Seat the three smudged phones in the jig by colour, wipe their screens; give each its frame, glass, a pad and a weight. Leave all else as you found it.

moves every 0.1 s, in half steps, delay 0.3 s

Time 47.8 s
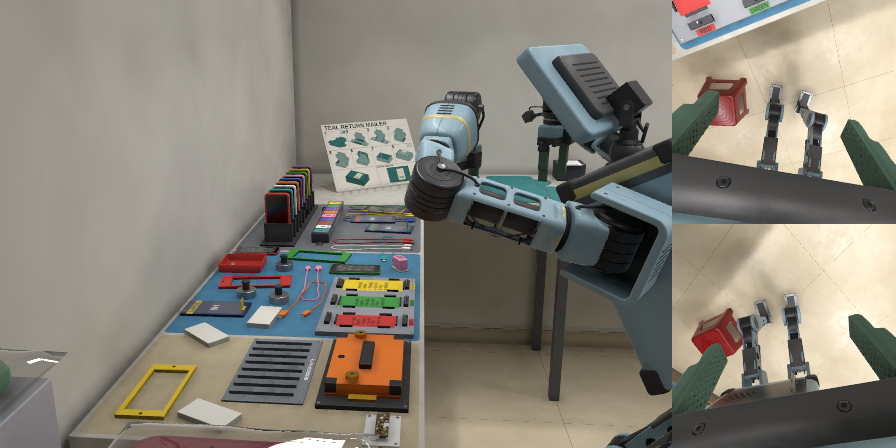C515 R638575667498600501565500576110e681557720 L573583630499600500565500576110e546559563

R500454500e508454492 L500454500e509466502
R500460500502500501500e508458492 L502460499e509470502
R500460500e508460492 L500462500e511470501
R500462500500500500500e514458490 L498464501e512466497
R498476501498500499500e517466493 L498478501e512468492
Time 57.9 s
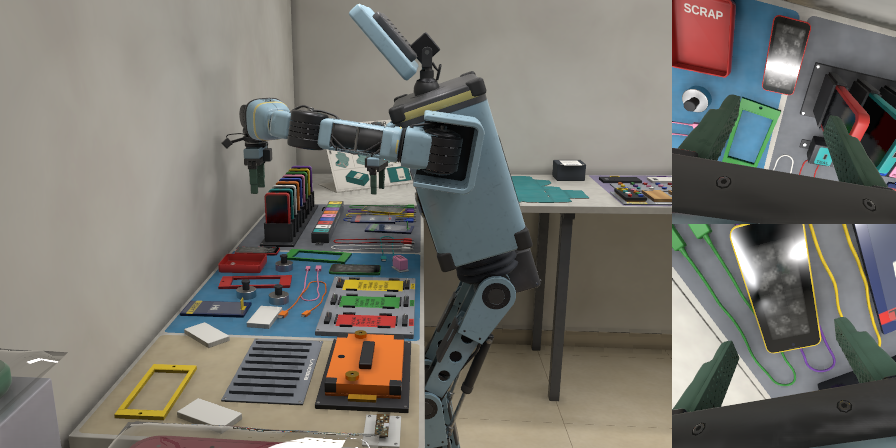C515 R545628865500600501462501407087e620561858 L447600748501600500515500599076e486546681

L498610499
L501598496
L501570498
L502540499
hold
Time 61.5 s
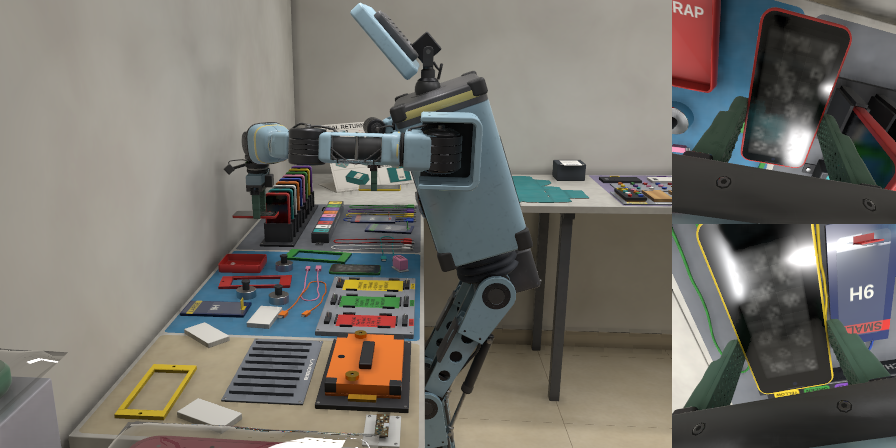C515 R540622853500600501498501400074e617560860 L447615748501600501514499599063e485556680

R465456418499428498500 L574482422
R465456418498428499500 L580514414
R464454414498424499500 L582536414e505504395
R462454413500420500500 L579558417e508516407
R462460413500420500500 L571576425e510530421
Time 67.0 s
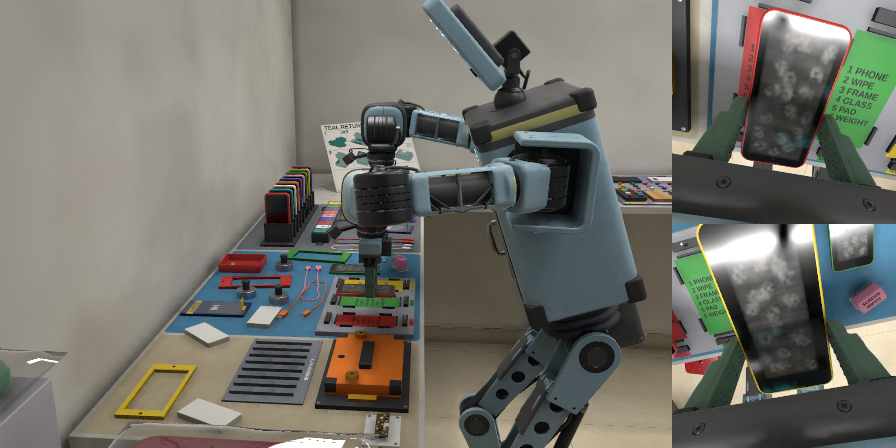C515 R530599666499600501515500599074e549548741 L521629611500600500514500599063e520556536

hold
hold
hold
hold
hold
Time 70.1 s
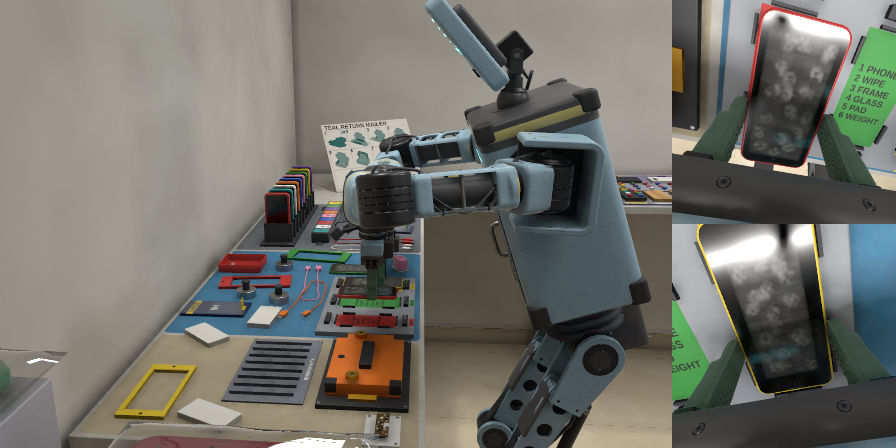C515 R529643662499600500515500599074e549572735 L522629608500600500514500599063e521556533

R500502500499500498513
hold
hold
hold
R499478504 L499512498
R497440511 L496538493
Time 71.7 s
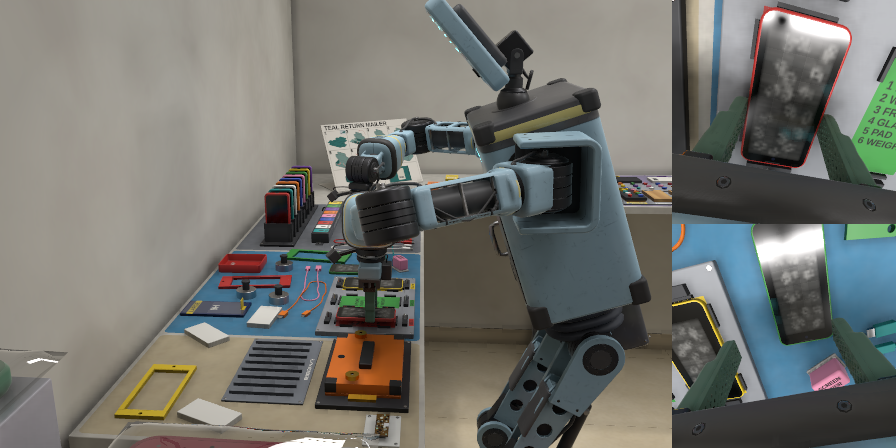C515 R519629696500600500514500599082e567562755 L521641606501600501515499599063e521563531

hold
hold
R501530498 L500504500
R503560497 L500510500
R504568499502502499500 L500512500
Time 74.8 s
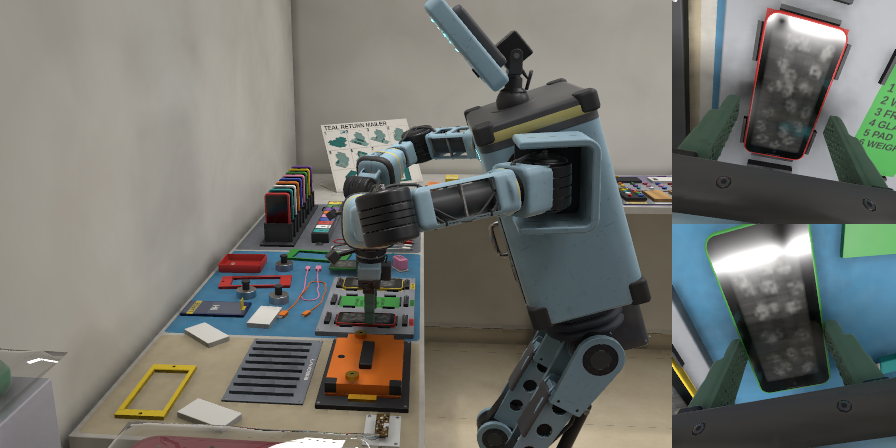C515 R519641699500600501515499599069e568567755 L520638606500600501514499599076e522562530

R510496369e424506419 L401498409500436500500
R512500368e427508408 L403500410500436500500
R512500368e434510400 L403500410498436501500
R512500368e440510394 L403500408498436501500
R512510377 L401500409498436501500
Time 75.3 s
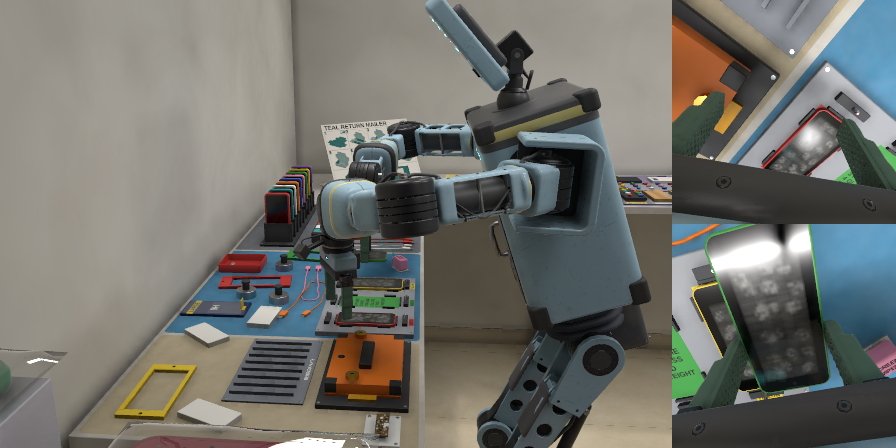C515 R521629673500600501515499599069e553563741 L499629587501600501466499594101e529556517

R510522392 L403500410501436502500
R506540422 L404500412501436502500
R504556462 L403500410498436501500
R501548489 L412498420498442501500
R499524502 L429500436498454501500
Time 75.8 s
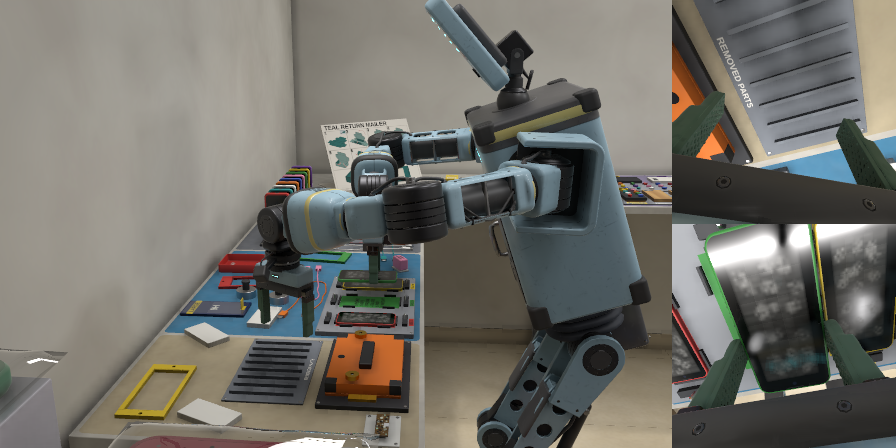C515 R523632640500600502515499599069e538567714 L472629563501600501419500558101e531558514

L454500459499470502500
R500498500500498500500 L479500483499486502500
hold
hold
hold
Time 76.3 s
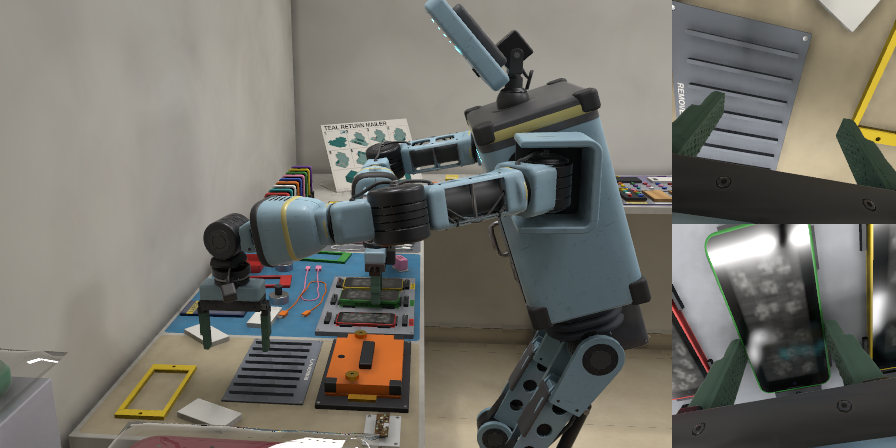C515 R524641635500600501515499599069e537573708 L452629544501600500401501515101e525560523

hold
R501504502
R501508502
R500510500500502500500
R500508500
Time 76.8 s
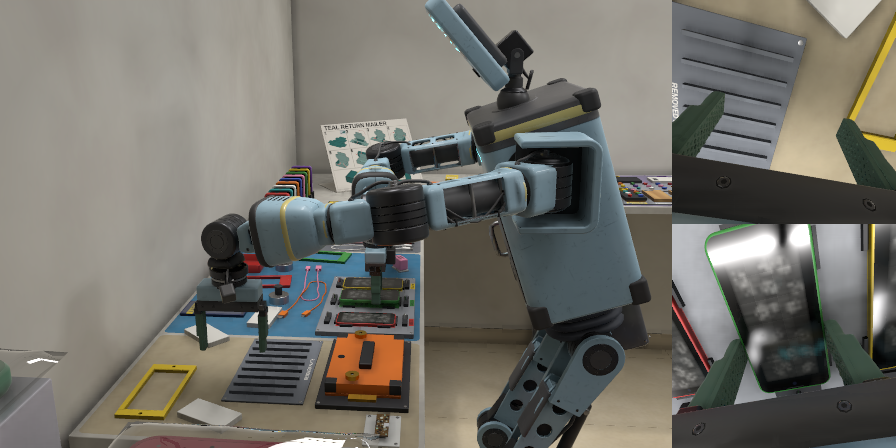C515 R524641634500600501514499599069e537573708 L451629543500600500401500513101e525561524

R500510500
R500510500
hold
hold
hold
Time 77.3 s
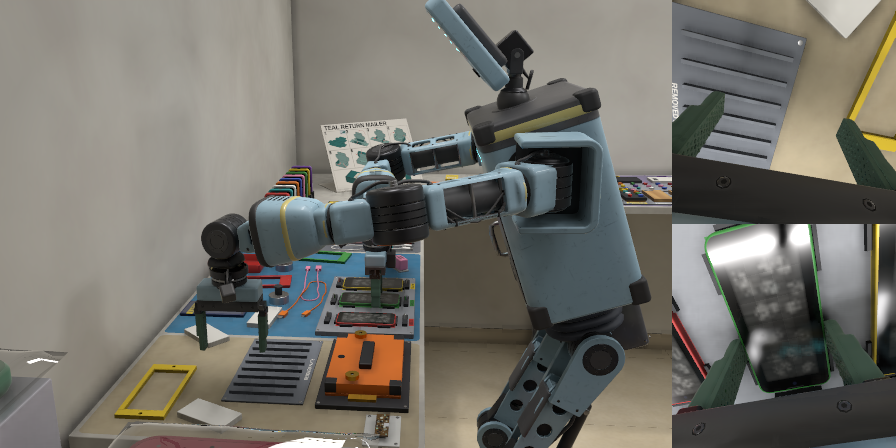C515 R524643635500600501515499599069e538574708 L451629543500600500401500513101e525561524

R500504500500500500513
hold
hold
hold
R501484502
R502452506500498500500
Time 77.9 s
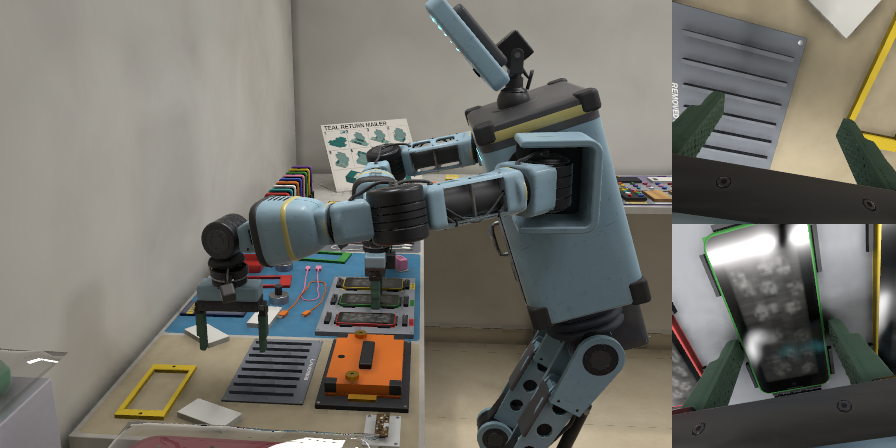C515 R524644635500600501515499599082e538574708 L451629543500600500401500513101e525561524

R509432527500494500500
R521434561500486500500
R528454590500480500480
R533480607500478500500
R537496612502476499500
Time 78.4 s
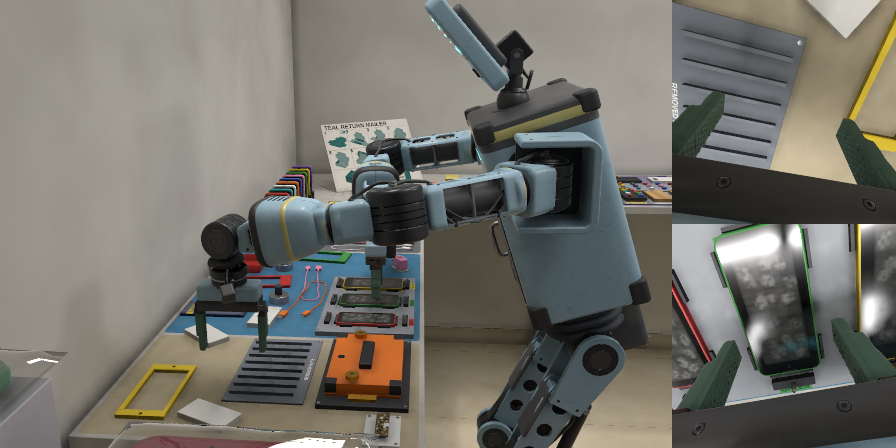C515 R525635637500600501513499599082e538570711 L451629543500600500401500513101e525560524

R537500612502476499500e563482603
R538498612500476500500
R538498612499474498500
R537498614500474500500
R536500610502476499500
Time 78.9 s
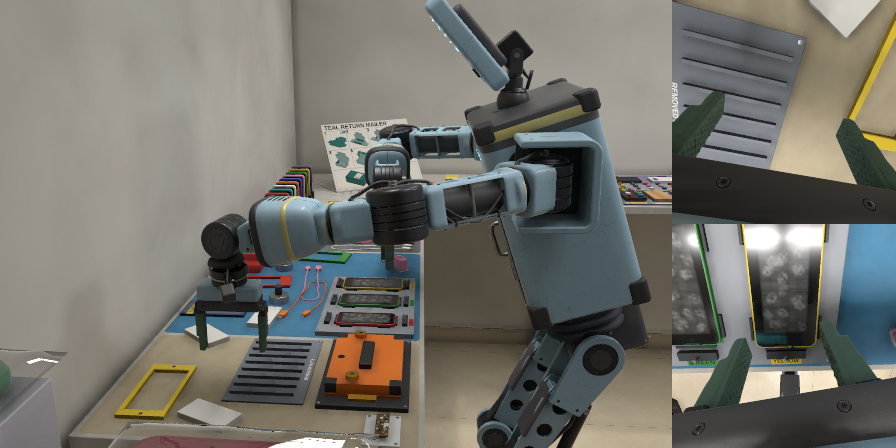C515 R534629664499600501492499600062e550564738 L451629543500600500401500513101e525561524

R533500599502478499500
R525500578500482500500
R515500550500490500500
R506500523502496499500
hold
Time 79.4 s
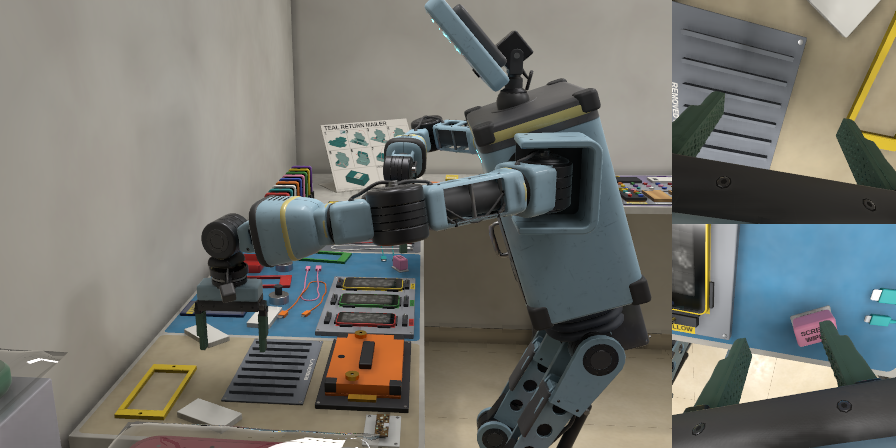C515 R544629694499600501470499595062e577561762 L451629543500600500401500513101e525561524

hold
hold
R500526500e495506497
R498550501e490514494
R498554501499498498500
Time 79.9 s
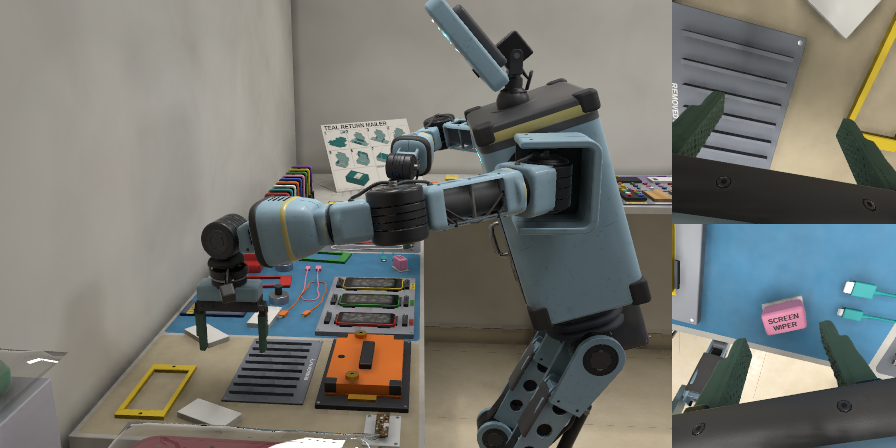C515 R546629700499600501465499594062e585561765 L451629543500600500401500513101e525561523

R500544500
R500538500500500500500
R502536499
R500522500
hold
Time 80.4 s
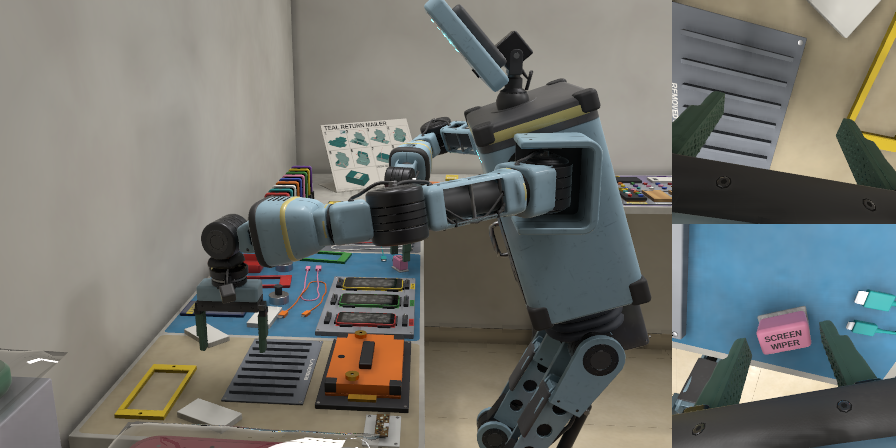C515 R546639700500600501464499593062e583565764 L451629543500600500401500513101e525561523

R500500500
R500500500500500500460
R500500500500500500460
R500500500500500500460
R500500500500500500490
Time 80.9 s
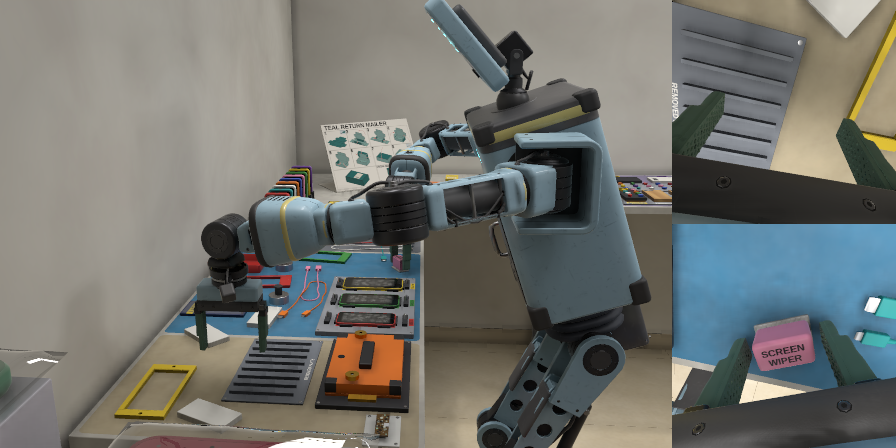C515 R546644700500600501465499594062e582567764 L451629543500600500401500513101e525561523

R500500500500500500490
R500500500500500500490
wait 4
R499460498
R497422490500504500500
R492416456500516500500e462464483
R486434417500530500500
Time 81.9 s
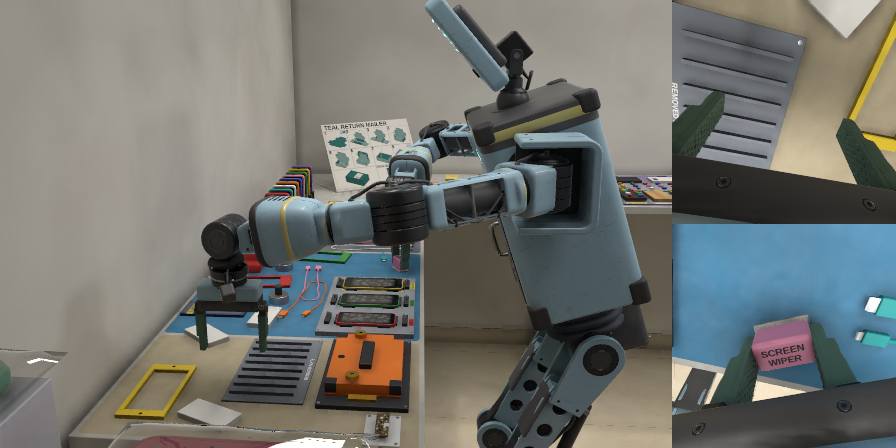C515 R546643700500600501465499594045e582567764 L451629543500600500401500513101e525561523

R480462389500540500500
R477488376499546498500
R479508375499546498500
R481520385498544501500e412520404
R488538425499530502500
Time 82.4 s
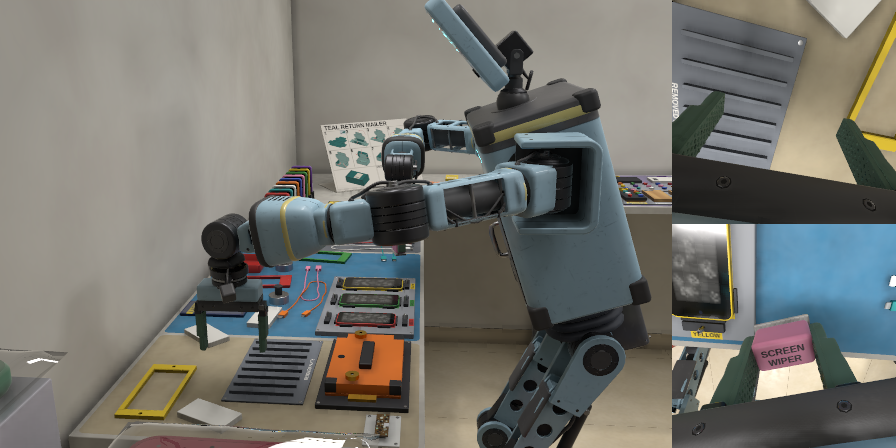C515 R542626681499600501488499599045e568561756 L451629543500600500401500513101e525561523

R495550466498514501500
R500538492498504501500
R500514500
hold
hold
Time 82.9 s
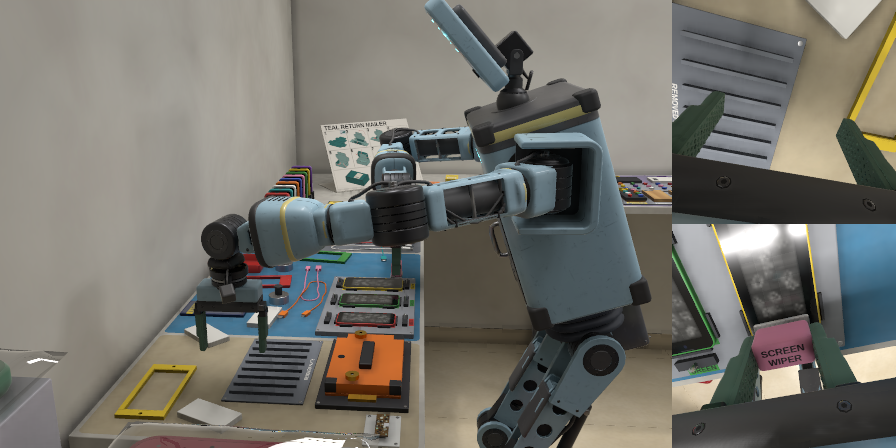C515 R539635661500600501515499599045e549567736 L451629543500600500401500513101e525561523

R501510502
R501522502
R501524502
R494518502
R460508507
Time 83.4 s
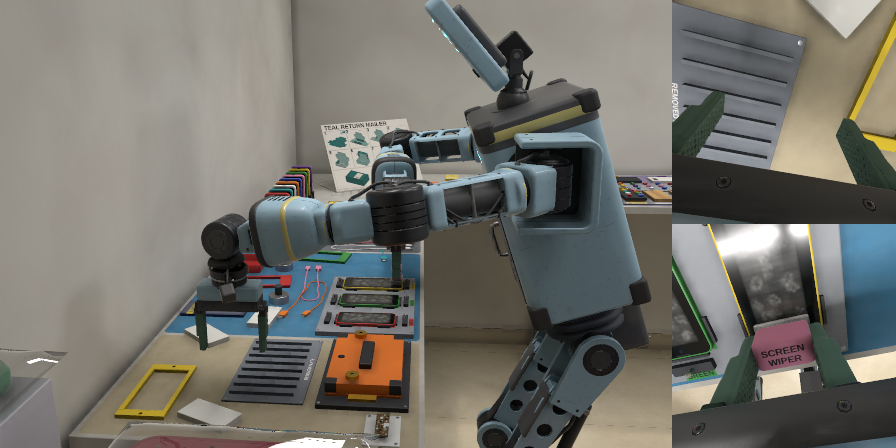C515 R539637661499600500515500599045e549569736 L451629543500600500401500513101e525561523

R425508512
R405508515 L498502501
R401508516
R405508515
R416508512
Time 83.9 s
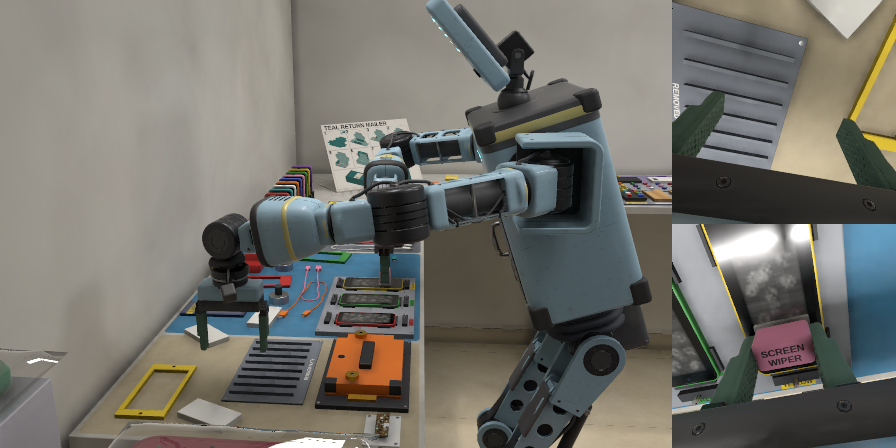C515 R529639662500600501515500599045e549570735 L452629543500600500401500513101e525561523

R480508503
R552508492e507498511
R590508488
R600510487
R598510488
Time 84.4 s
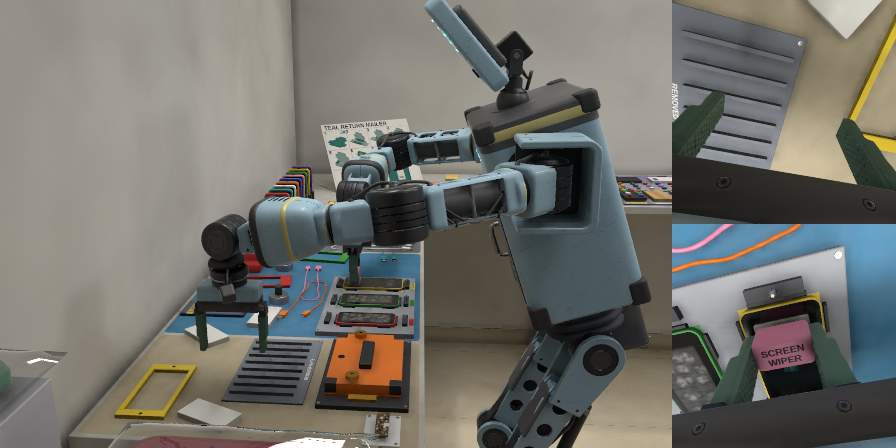C515 R514639665499600501515499599045e546569732 L451629543500600500401500513101e525561523

R591508484
R557498472
R519490454
R492486425
R487492404
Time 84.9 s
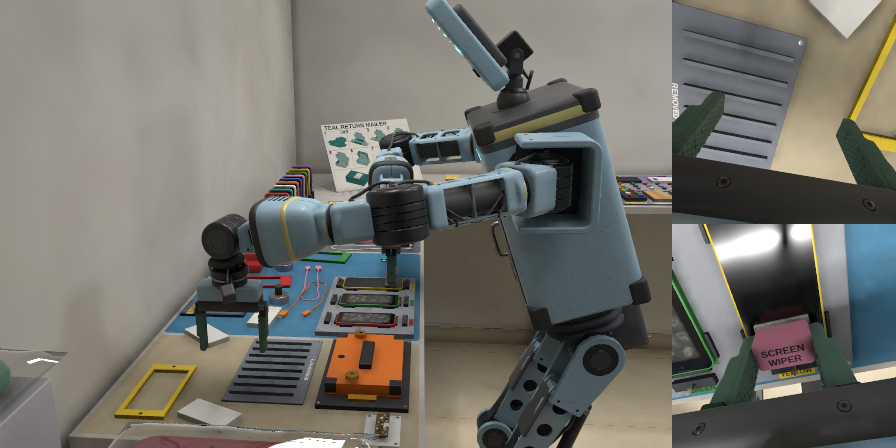C515 R537639660499600501515500599045e549570735 L451629543500600500401500513101e525561523

R486502396
R486510402
R492514438e484506440
R490514480
R460510507
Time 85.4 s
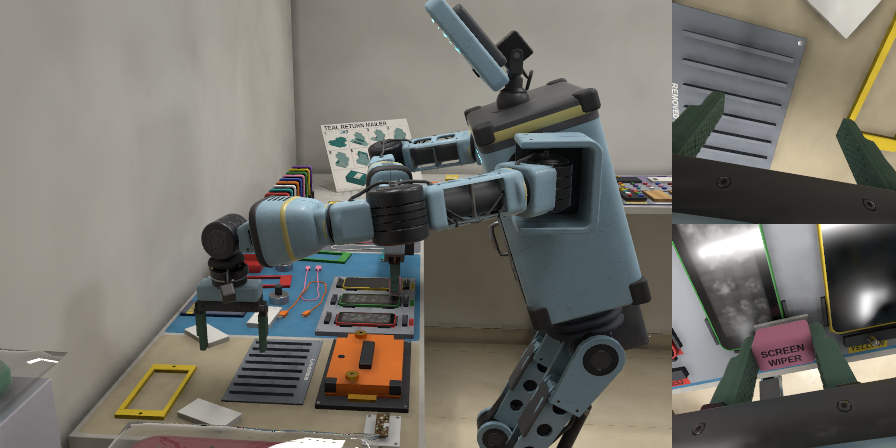C515 R535638638500600501515499599045e540572716 L451629543500600500401500513101e525561523

R426510516
R405508517
R403508518
R405508517
R417508514
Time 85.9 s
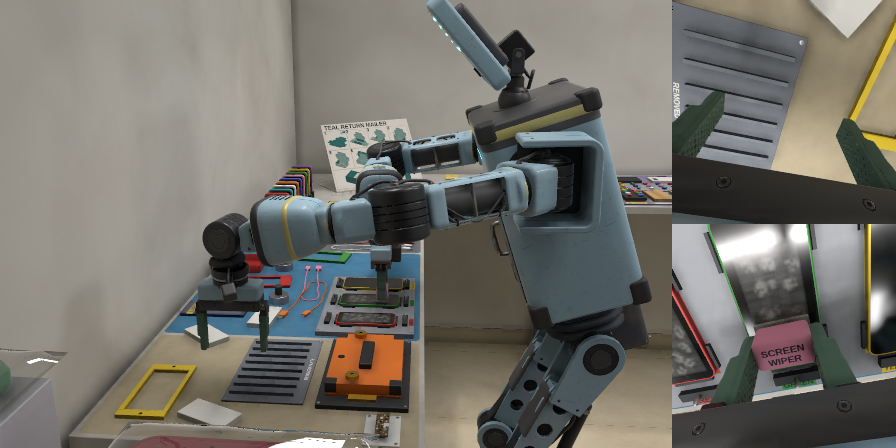C515 R524639634500600501515499599045e537572708 L452629543500600500401500513101e525560524

R481508505
R550508495
R591510490
R599510490
R599510490
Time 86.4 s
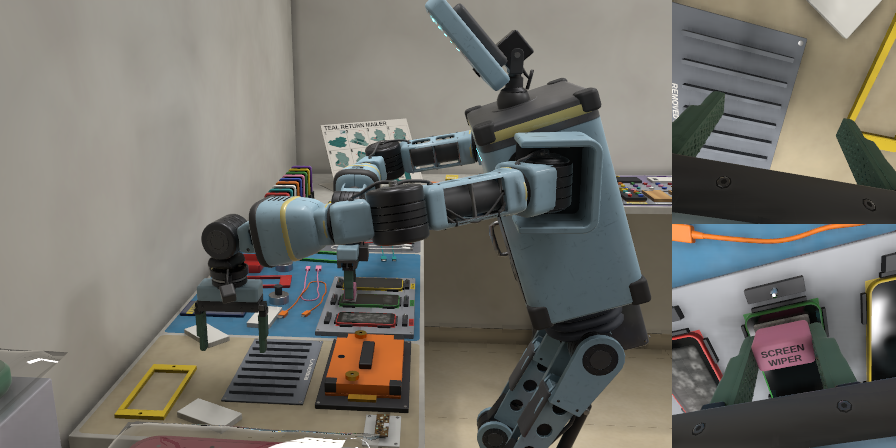C515 R510639636499600501515499599045e537571706 L451629543500600500401500513101e525561524

R589508486
R557498474
R519490455
R493488429
R487492406
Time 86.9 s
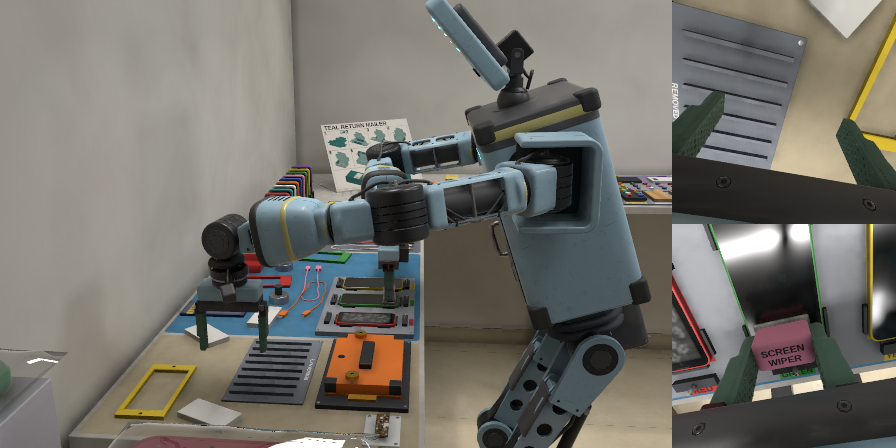C515 R533639632499600501515500599045e537573708 L451629543500600500401500513101e525561524

R486502394
R486508402
R492514440
R491516482
R460510507
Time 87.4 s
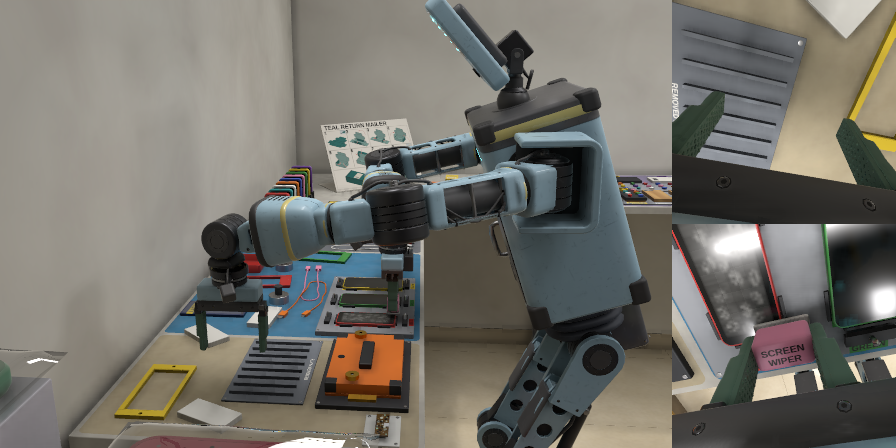C515 R531638610500600501515499599045e535574688 L451629543500600500401500513101e525560524

R424510516
R403510518
R401508516
R403508516
R415508515
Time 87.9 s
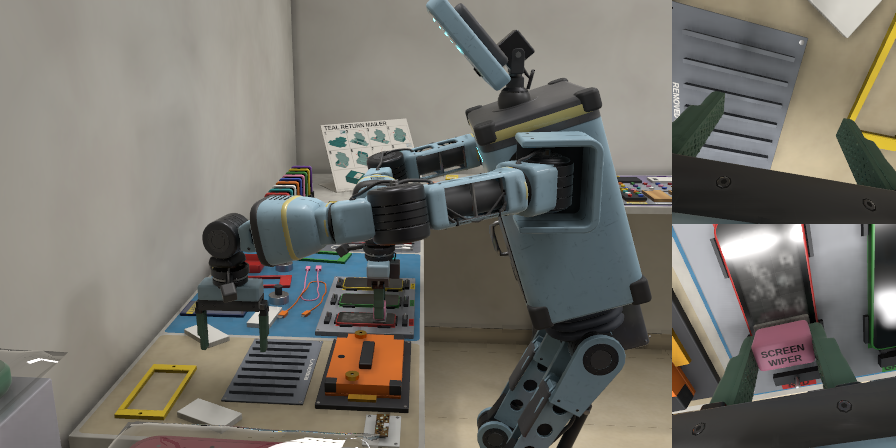C515 R520639606500600501515499599045e536574680 L452629543500600500401500513101e525560524

R479508506
R550508495
R589510491
R597510490
R599510490
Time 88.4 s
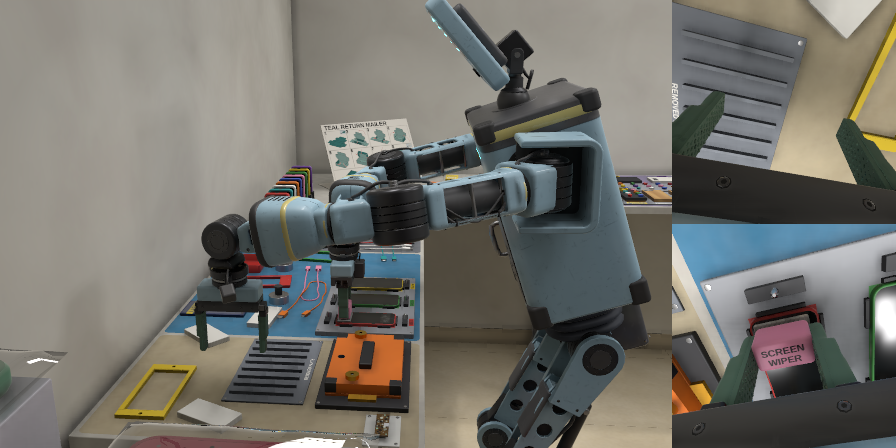C515 R505639608500600501515499599045e536573677 L451629543500600500401500513101e525561524

R591508490
R559498495
R523484500
R497462503
R486454504
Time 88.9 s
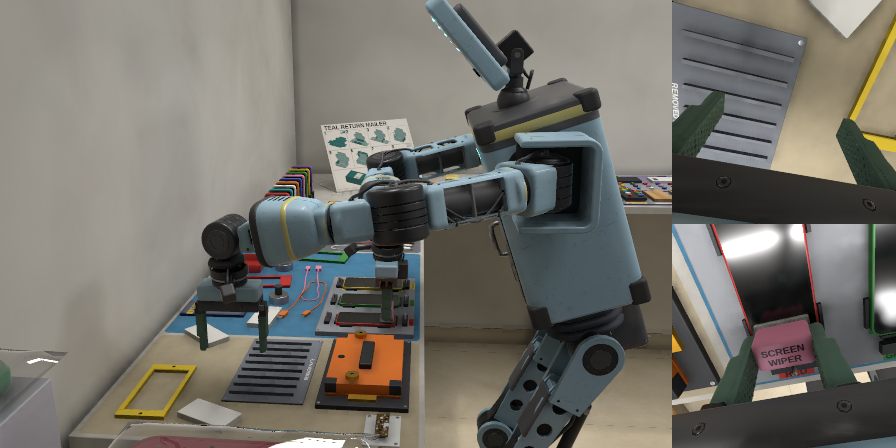C515 R529639605499600501515499599045e535574680 L451629543500600500401500513101e525561524

R490468503
hold
hold
hold
R503482526500496500500
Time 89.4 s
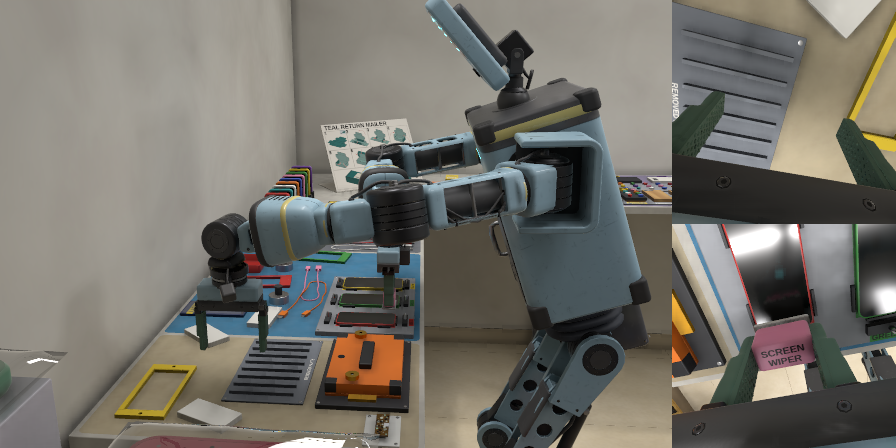C515 R528631605500600500515500599045e535570681 L451629543500600500401500513101e525560524

R509468558500492500500
R515474593500486500500
R521492617499482498500
R524500626501480498500
R524502626502480499500
R524502626502482499500
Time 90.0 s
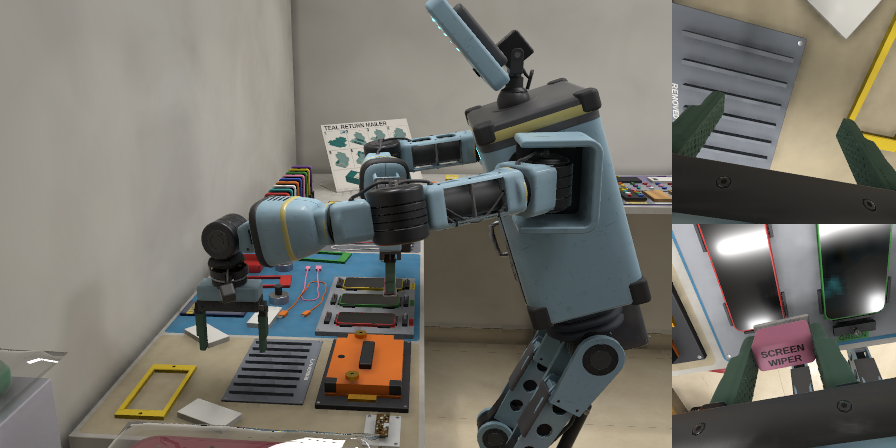C515 R530626616499600500509500600045e534567693 L451629543500600500401500513101e525560524

R524502626501482498500
R524502628501480498500
R522502629500480500500
R522500629500480500500
R524500626502480499500e598482604
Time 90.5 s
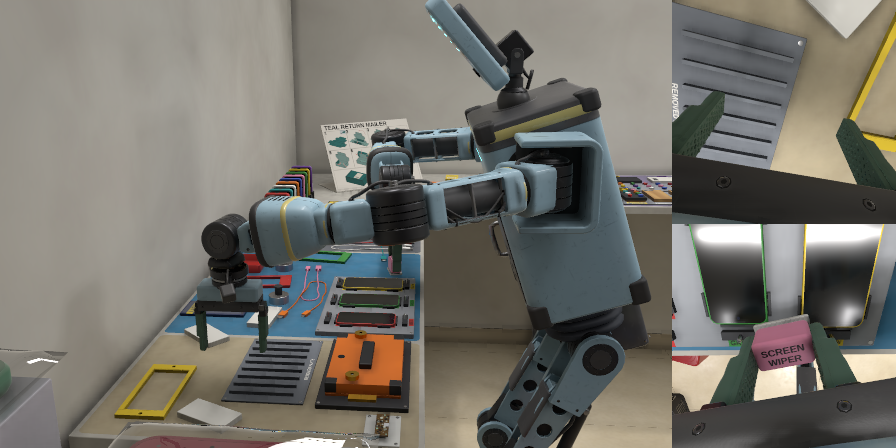C515 R537626650499600500492500600045e543566726 L451629543500600500401500513101e525560524

R523500624502482499500e609482595
R520504619502482499500e613488581
R518528599500484500500e599502558
R513550571500490500500
R506564538502494499500
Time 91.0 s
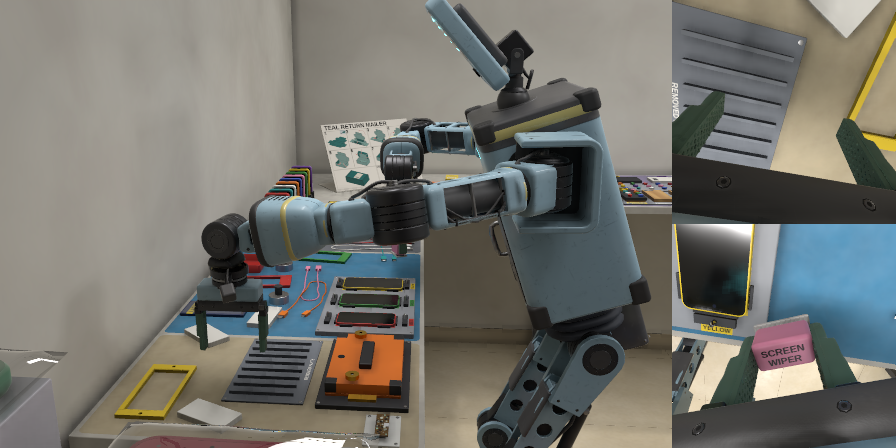C515 R543626684499600500473500596045e568562756 L451629543500600500401500513101e525560524

R501560512
R500538500
hold
R499500498
hold
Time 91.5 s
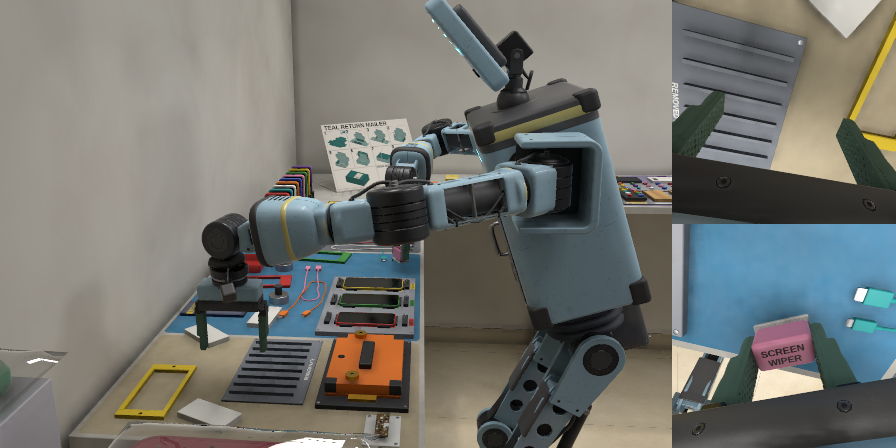C515 R546639700500600501465499594045e584566764 L451629543500600500401500513101e525561523

R500502500
R500508500
R500516500
R500518500
R500516500
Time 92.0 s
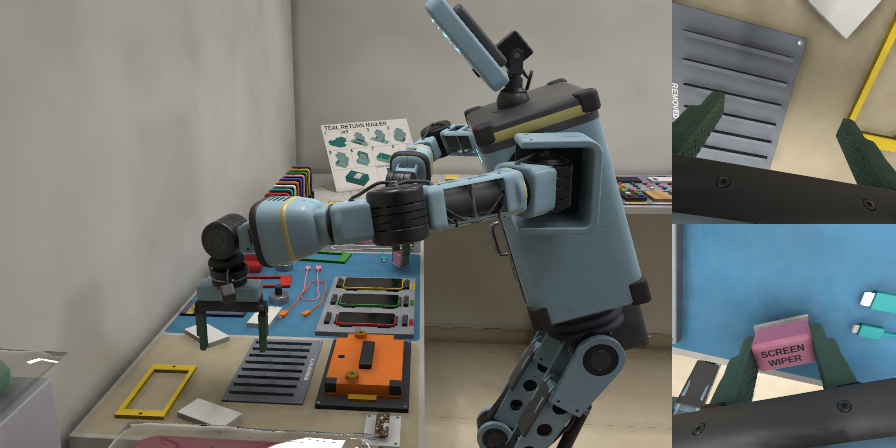C515 R546641700500600501465499594045e583567764 L451629543500600500401500513101e525561523

hold
hold
hold
R500502500498502501517
hold
R500502500500500500500
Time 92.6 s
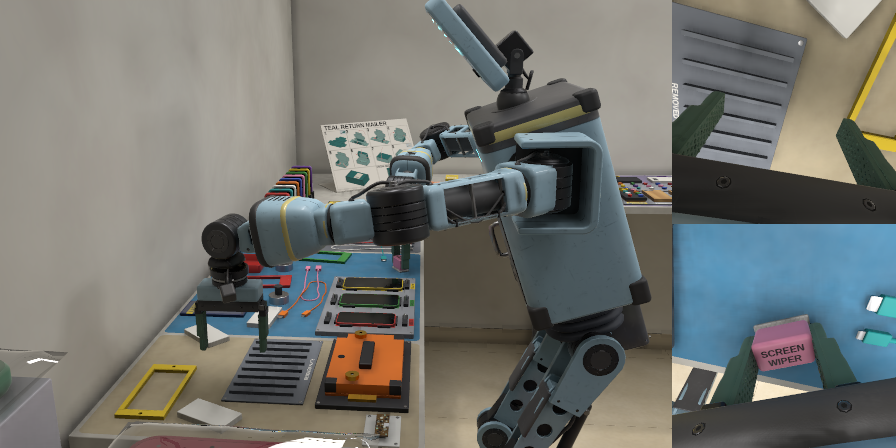C515 R546644700500600501465499594045e583568764 L451629543500600500401500513101e525561523

hold
R501482502
R499452504500502500500
R484428517500510500500
R463424539500524500500
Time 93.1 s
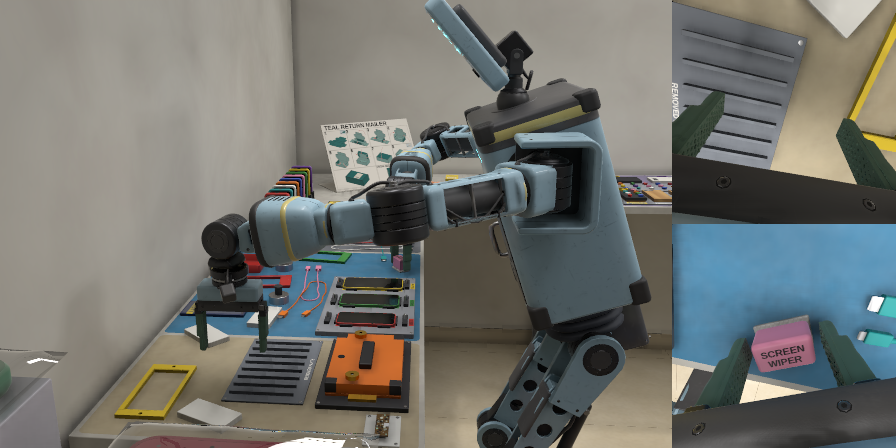C515 R546644700500600501465499594062e583569764 L451629543500600500401500513101e525561523

R444438561499538498534
R431458575499548498500e514476507
R424474581500554500500e504482501
R423480583500554500500
R431482575500548500500
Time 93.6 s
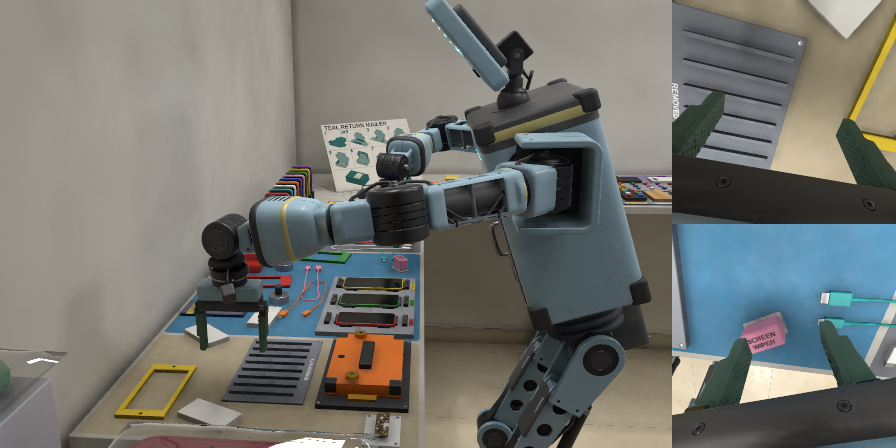C515 R539628708500600500481500598063e588562766 L451629543500600500401500513101e525561523

R447486558502536499500
R466490536502524501500
R485496514
hold
hold
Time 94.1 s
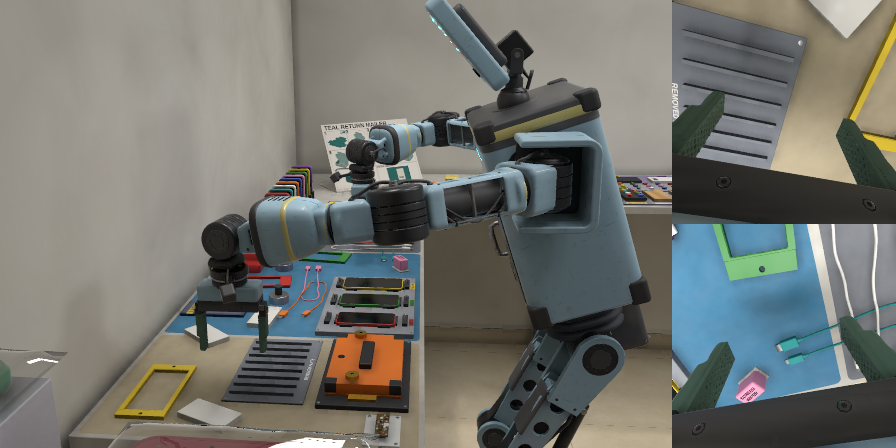C515 R521622728501600499526500597096e587559766 L451629543500600500401500513101e525561524

hold
B504500500
B516501500
B532502500
B545503499
